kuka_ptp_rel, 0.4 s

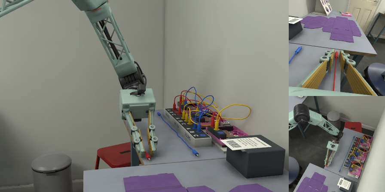R joints -36 58 92 -46 80 -25, 723 201 26, 0 -87 -50, -100 0 0, 20. Torso joints 36. Base. Camera 550 -659 385, 19 96 -21, 98 -19 0

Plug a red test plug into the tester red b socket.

PTP_REL {A1 -0.01, A2 0.20, A3 -0.15, A4 -0.06, A5 0.31, A6 0.05}
GRIP(0.0)
